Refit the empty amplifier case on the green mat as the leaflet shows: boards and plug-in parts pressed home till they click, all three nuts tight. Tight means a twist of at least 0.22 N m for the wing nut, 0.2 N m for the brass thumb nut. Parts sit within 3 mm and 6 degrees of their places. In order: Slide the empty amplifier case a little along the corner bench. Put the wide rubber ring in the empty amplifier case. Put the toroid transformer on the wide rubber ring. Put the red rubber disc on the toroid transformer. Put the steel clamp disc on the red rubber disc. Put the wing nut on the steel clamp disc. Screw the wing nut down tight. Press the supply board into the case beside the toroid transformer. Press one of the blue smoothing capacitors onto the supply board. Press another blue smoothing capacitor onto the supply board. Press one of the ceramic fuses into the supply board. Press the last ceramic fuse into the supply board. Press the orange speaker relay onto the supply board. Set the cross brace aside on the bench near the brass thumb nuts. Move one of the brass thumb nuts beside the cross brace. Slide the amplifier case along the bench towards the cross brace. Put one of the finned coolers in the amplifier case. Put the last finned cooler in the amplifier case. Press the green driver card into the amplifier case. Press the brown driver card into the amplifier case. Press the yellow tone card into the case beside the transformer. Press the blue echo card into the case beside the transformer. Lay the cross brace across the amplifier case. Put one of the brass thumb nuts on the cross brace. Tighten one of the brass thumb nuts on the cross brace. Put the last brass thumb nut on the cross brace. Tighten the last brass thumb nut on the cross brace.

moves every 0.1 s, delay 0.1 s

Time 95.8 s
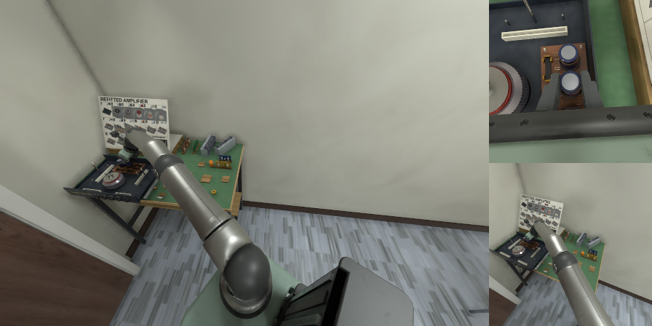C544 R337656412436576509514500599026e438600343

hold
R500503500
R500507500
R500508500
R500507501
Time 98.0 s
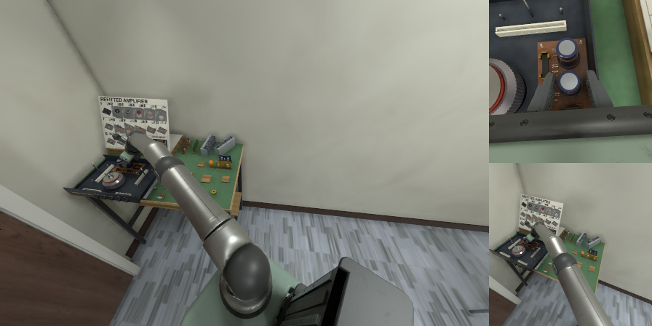C544 R337660412436577509514500599041e438602343

R500498500
R500484500
R501469500
R505462497
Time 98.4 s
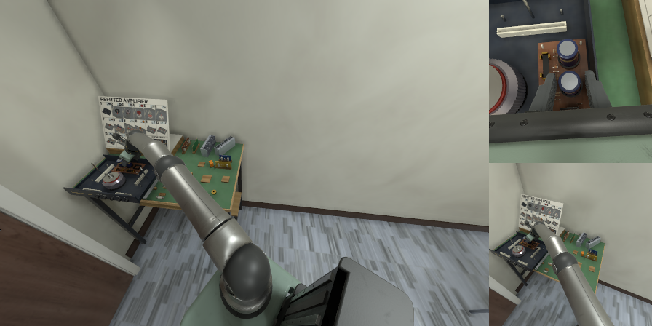C544 R337657412436576509514500599038e438601343

R511465494
R520477490
R528491486
R534498482500499501500
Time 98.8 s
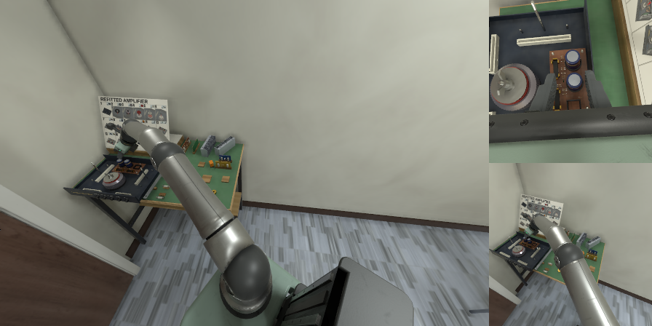C544 R344643409436576509514500599038e447577341

R539499478e538454498
R543500476e540458497
R544500476
R544501476
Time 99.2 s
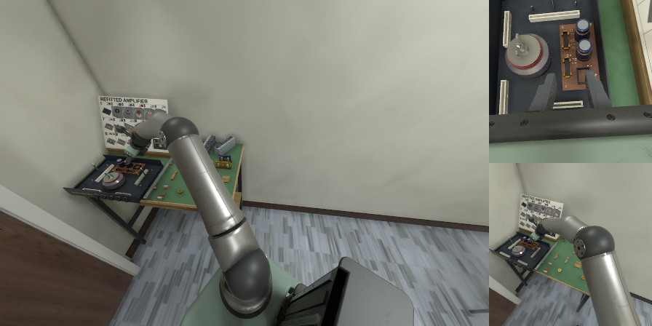C544 R359642401435575509514500599038e460562340

R544501476499499500500
R544501476499499501500
R544502477
R542505478
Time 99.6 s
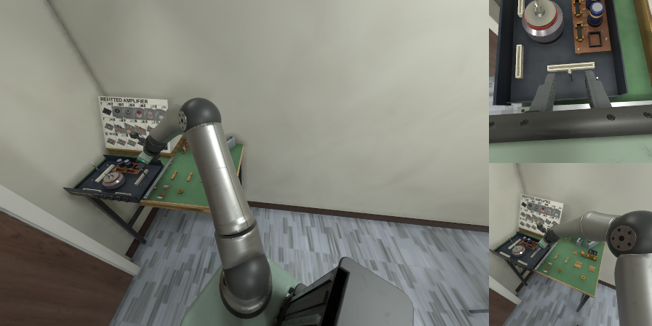C544 R381642389434575509513500599038e481547336

R538511479500499500500
R532520483
R522528489
R512532493
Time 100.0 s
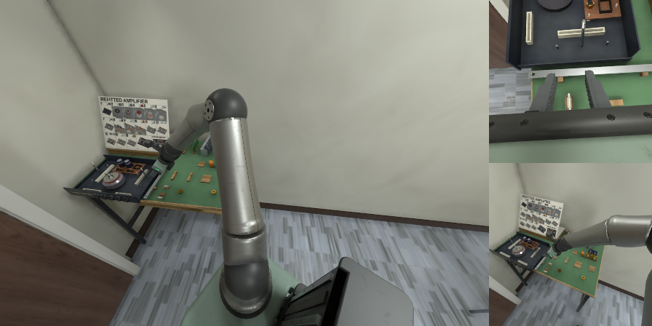C544 R395647381434574509513499599038e492546337

R505532496
R502526499
R501513500
R500503500
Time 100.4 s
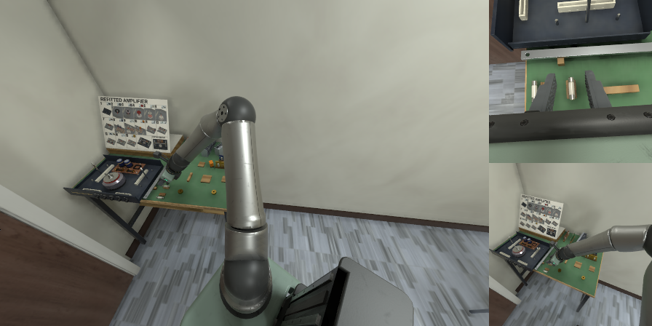C544 R398660379434574509513500599038e496554345

hold
hold
R500508500500499501484
R500515499
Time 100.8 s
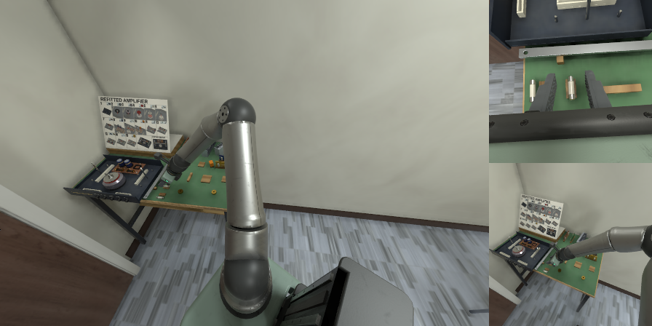C544 R398661379434574508512500599038e497556348

R500518499499499500500
R499515498
R500509500
hold
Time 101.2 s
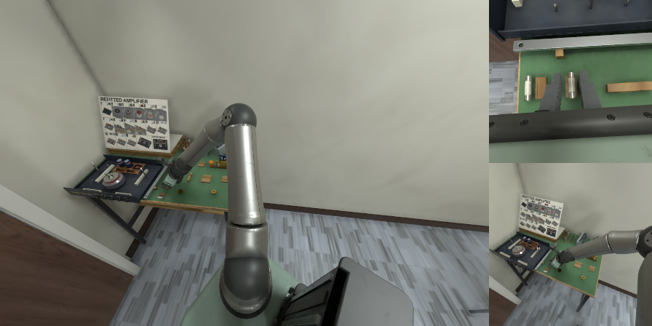C544 R398668378433574507511501599022e498561351

hold
hold
R500500500500500500478
hold
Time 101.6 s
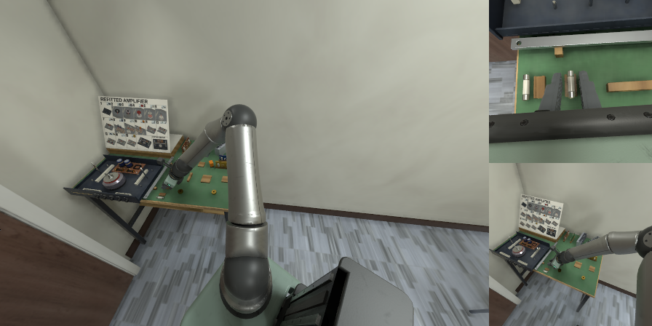C544 R398668378433574507511501599022e498561351

hold
hold
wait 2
R500486500
R500472500
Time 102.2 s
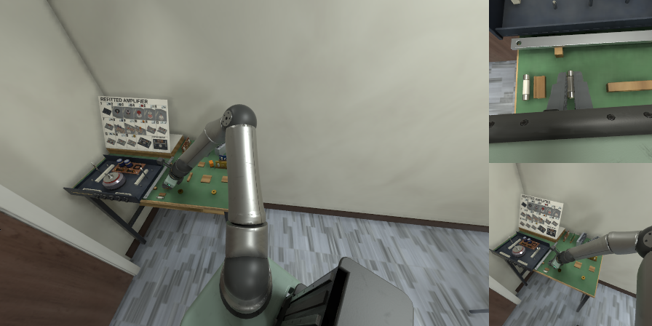C544 R398668379433574507511501599008e498561351

R500466499e499474479
R499467500e500477479
R500467500e498477478
R499468500e496478477
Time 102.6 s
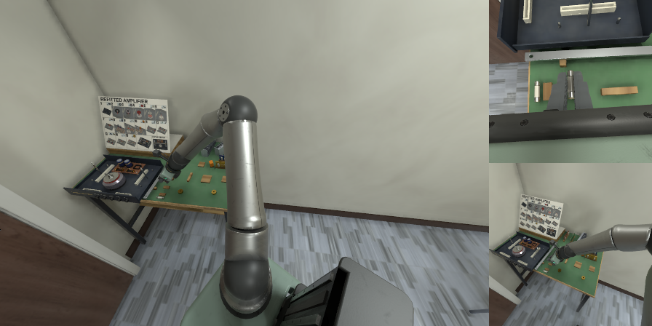C544 R398653378433574507511501599008e497548340

R496468502
R490471504
R473481509
R457494515
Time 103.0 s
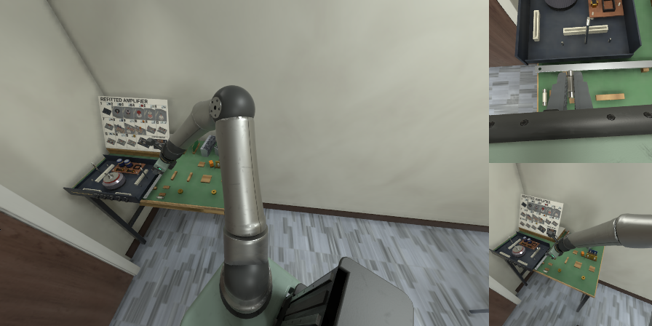C544 R396641379433574507511501599008e494542333

R449500518501501500500
R450500518
R449500518
R449501518500501501500
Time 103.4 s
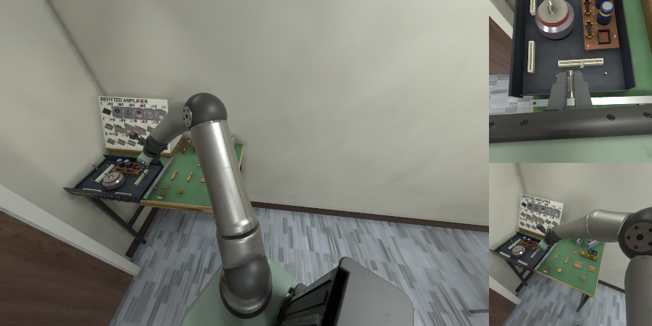C544 R373639388434574507511500599008e471551336

R449501518
R449500519500501500500
R449501519
R450502518501502501500
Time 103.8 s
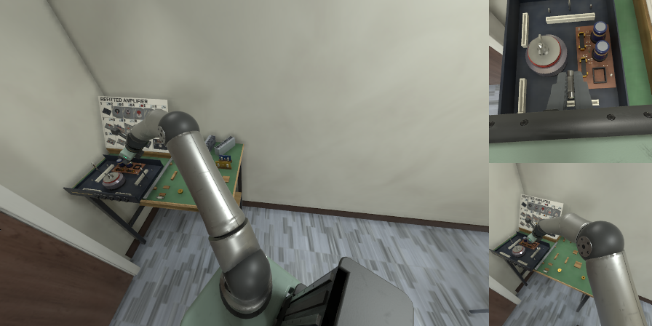C544 R353639395434574507512501599008e457561337

R454508517
R459515515
R470526512
R481534508
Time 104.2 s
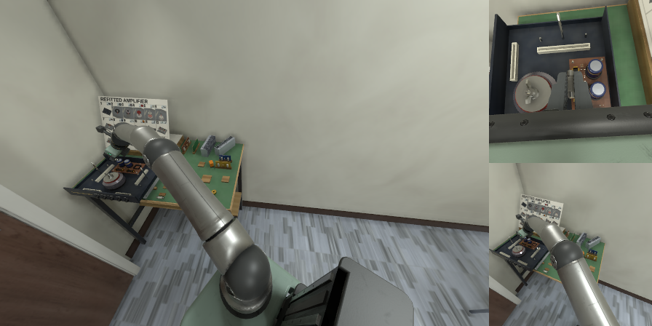C544 R331644402434574509513500599008e437590338

R491535505
R497533502
R499520501
hold
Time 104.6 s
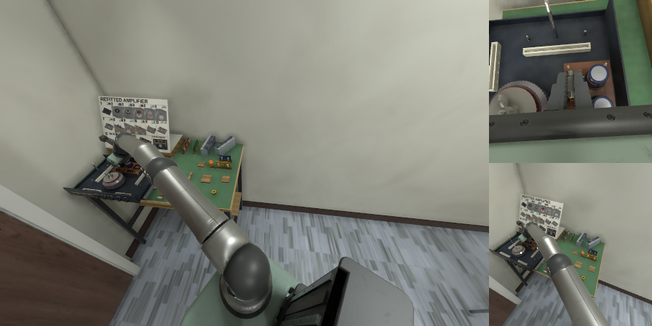C544 R328658404433574509514500599008e434602339

hold
hold
R500504500
R500508499
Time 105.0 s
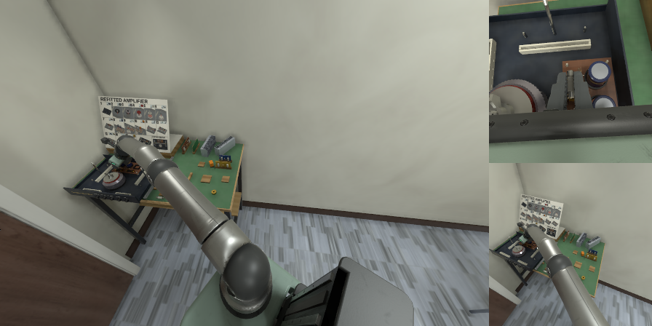C544 R328658404433574509514500599008e434602339

R500509499
R500508500
R499509500
R498512500
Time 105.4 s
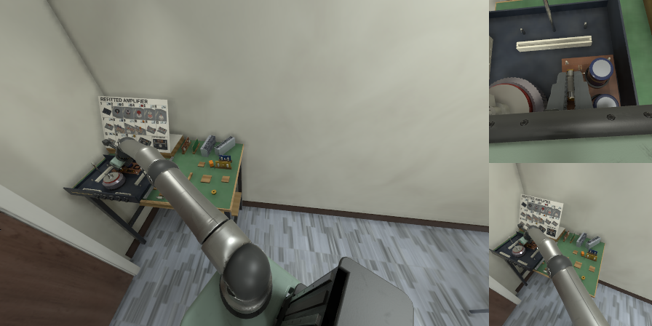C544 R327661404433574509514500599008e434603340

R498511500
hold
hold
R500505500
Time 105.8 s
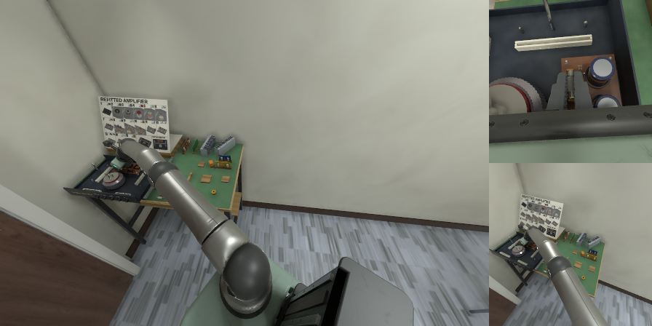C544 R327662404433573509514500599008e433605340

R501502499
hold
hold
R501502500499500499514
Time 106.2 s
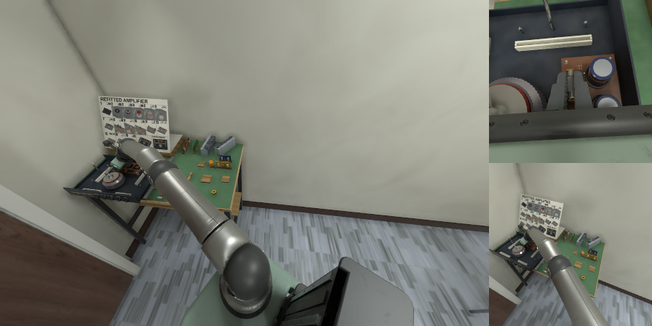C544 R327662404433573510514500599008e434604340

R501502500499500499505
hold
hold
R500497500
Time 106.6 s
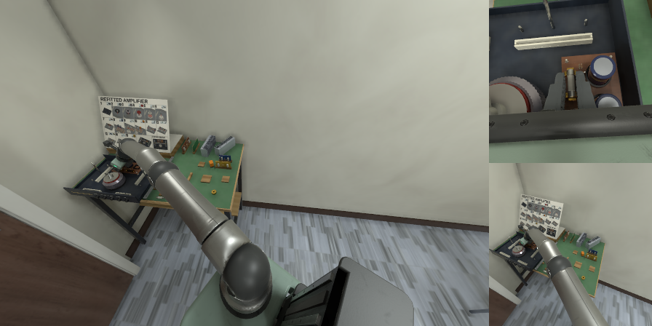C544 R328663404433574509514501599013e434605340

R500483500
R501469499
R507467495501496498500
R513474491501492496500
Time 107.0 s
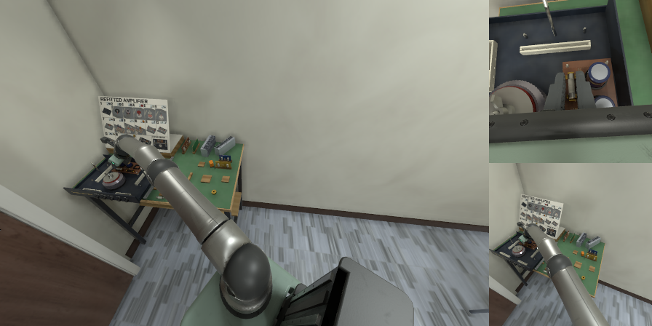C544 R328656404433574509514500599013e434600339

R519486487501488494500
R523497485502485493500
R524501484502484493500e513480505
R525501483502484493500
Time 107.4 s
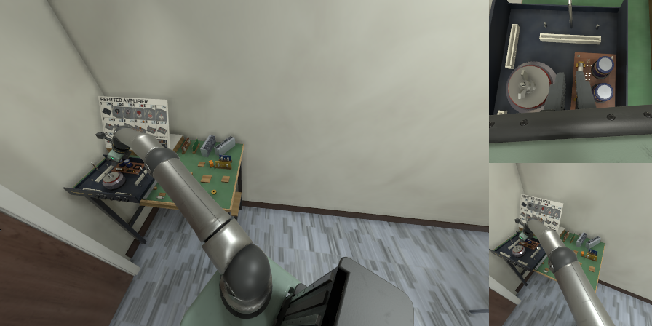C544 R335649399439579500497498600013e438588339

R526501484502484492500
R525501484502484492500
R525501484501484492500
R525501484501484492500
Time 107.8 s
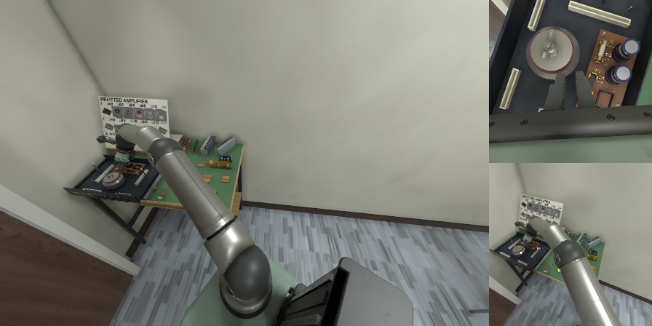C544 R348649390451586488469496595013e444579340

R525502484502484492500
R526501484502484492500
R526501485502484492500
R526501485503484493500
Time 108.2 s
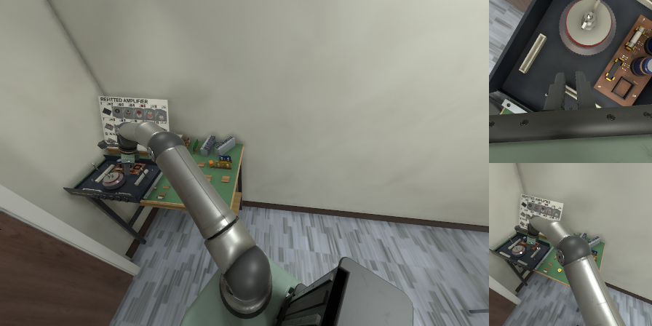C544 R358650384463591481449498586013e446574339

R525501486504484494500
R525500486505484495500
R525501486506484496500
R525500486507484496500
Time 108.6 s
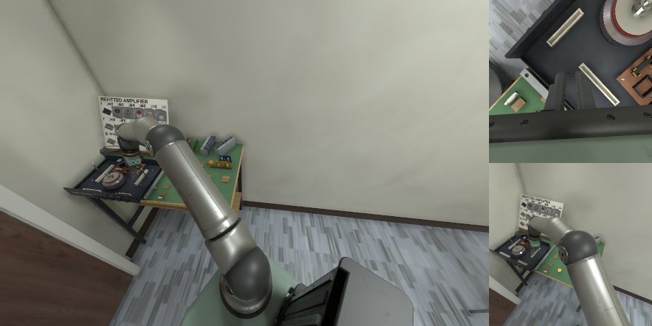C544 R370650377478595480428498569013e451564334

R525500487507484496500
R524500487507484496500e512481491
R524500487506484496500
R524500486506484496500
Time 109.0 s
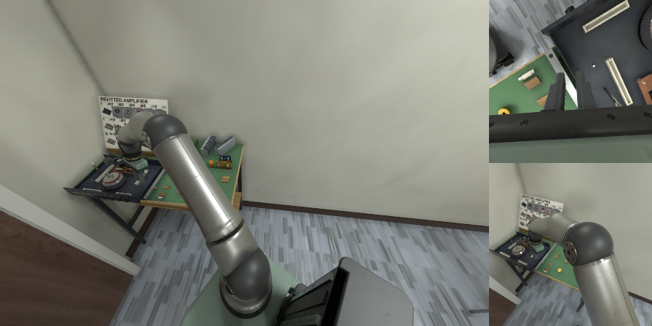C544 R381650371488598486413496549013e455555330

R524500486507485496500
R524501487507485496500
R524506488506484496500
R523512488506485496500
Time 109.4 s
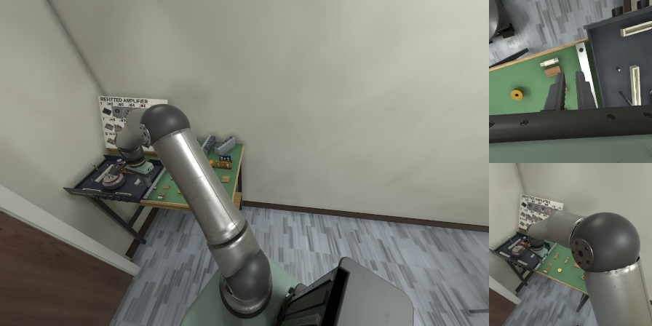C544 R390651365495600493404497529013e459548325

R517520491505489497500
R509525495503494498500
R504518499
R501506499
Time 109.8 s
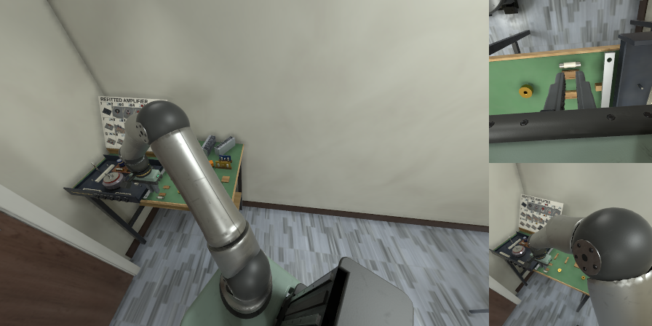C544 R398659362500600500401500512013e459546322

R500500500500500500500
hold
R500500500500500500536
hold
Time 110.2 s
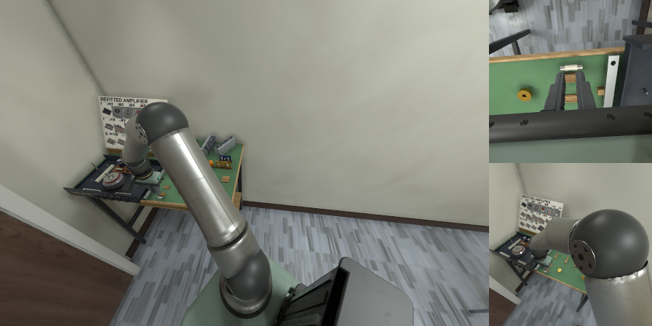C544 R398660361500600500401500512019e459547323

hold
hold
R500502500
R500512500
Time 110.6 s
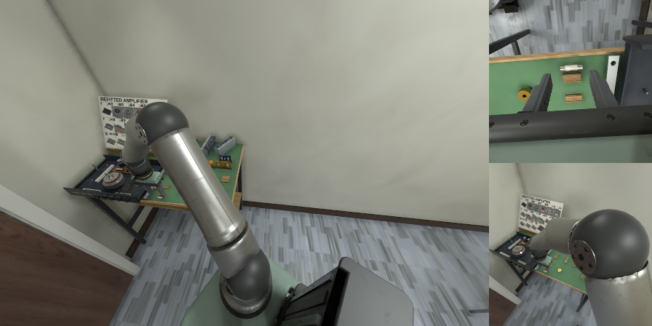C544 R398660361500600500401500512049e459547323

R500523500
R500526500
R500522500
R500512500
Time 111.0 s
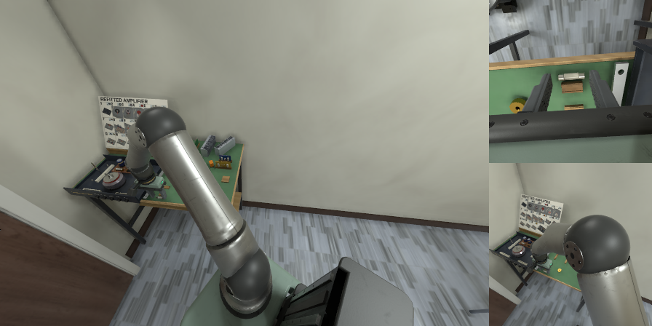C544 R398670361500600500401500512049e456550325

hold
R500500500
hold
R500500500500500500460
R500500500500500500460
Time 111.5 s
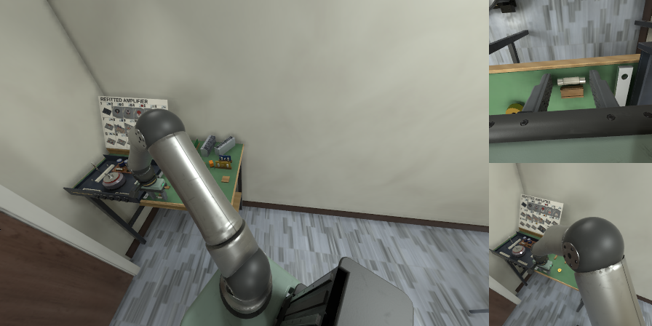C544 R398672361500600500401500512049e455552326

R500500500500500500460
R500500500500500500490
R500498500500500500490
R500492500500500500490
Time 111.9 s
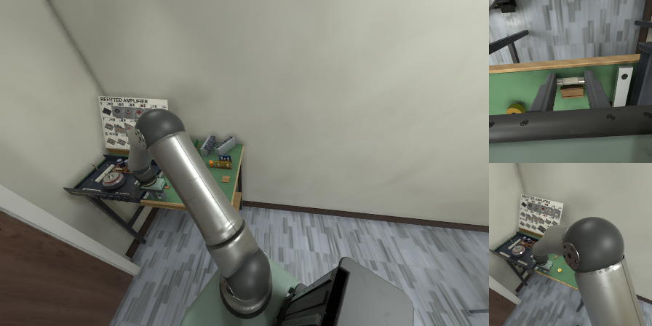C544 R398671361500600500401500512037e455552326

R500485501
R501484507
R501489512
R501501512499501500500
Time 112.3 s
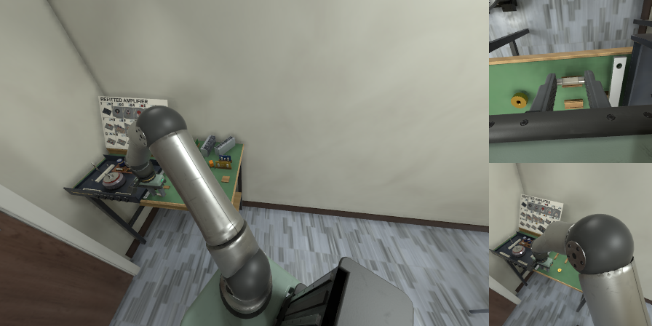C544 R398666364500600500401500512037e456550325

R501510508
R501510504
hold
hold
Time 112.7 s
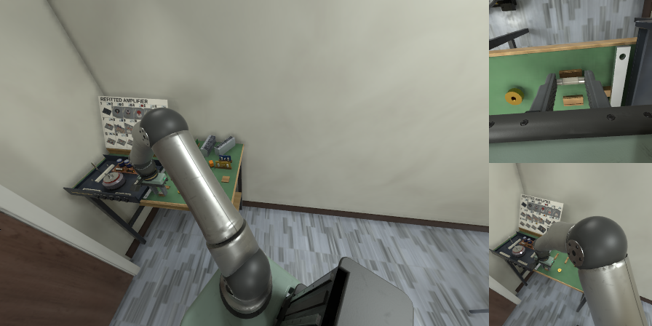C544 R399668366500600499401500513037e456552327

hold
R500503500
R500506499
hold
R500502500
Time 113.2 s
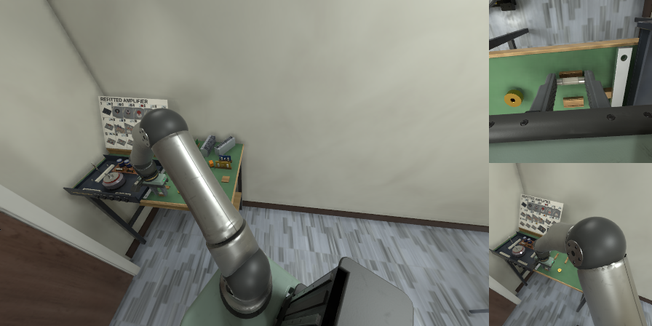C544 R399670366500600499401500513037e456553328

hold
hold
R500500500500500500514
R500500500500500500512
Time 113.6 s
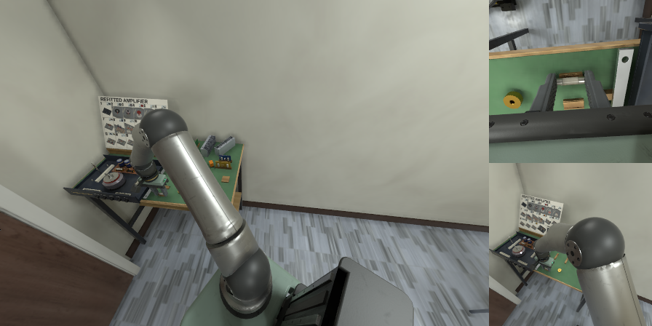C544 R399670366500600499401500513038e455553328

hold
hold
R499498500
R499486500e507494498
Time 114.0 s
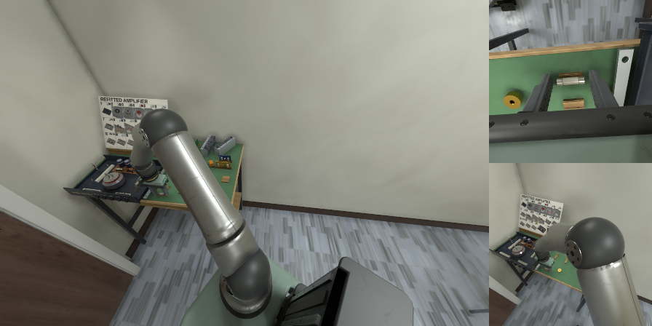C544 R399670366500600499401500513049e455553328

R500475500500502500500
R501480500498508501500
R500492499496514502500
R500499500496517502500
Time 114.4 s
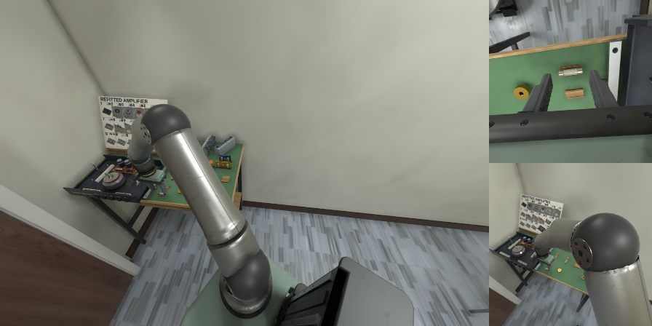C544 R399662366499600498402499521049e458549326

R500499500496517502500
R499499499496517503500
R500500500496517503500
R500500500496516502500
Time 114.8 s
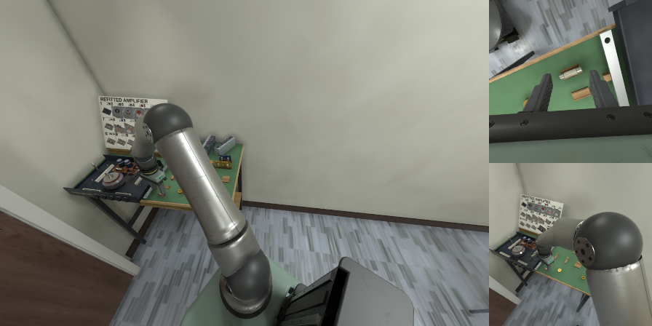C544 R398662366493599492413498549049e460549327

R499500499496516502500
R499499499496517502500
R500499500496517502500
R500500500496516502500
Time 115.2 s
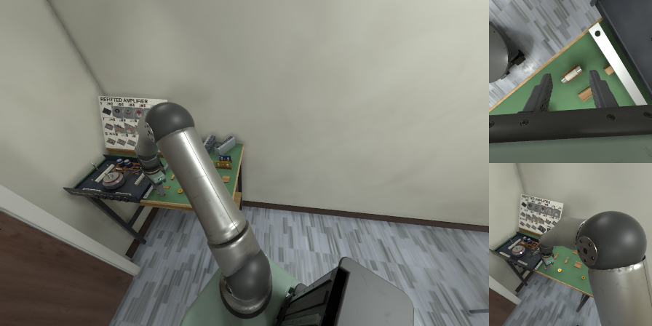C544 R398662366487599488428499570049e461549327

R499500500496516503500
R499500500497517504500
R500500500498517504500
R499500501499517504500
